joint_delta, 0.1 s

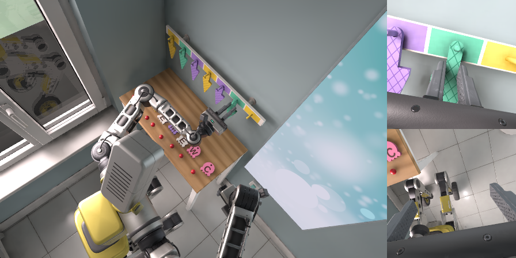R joints -11 141 46 94 145 -105 39, 330 -233 287, 0 0 -100, 0 -100 0, 110. L joints 104 29 -95 110 0 -87 93, 584 95 275, 97 12 22, 12 -99 0, 18. Torso joints 158. Base. Camera 98 -226 1178, 29 32 -90, 84 -54 8

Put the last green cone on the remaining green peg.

R500501500498500499499500 L502500496487503515504482 B500500500
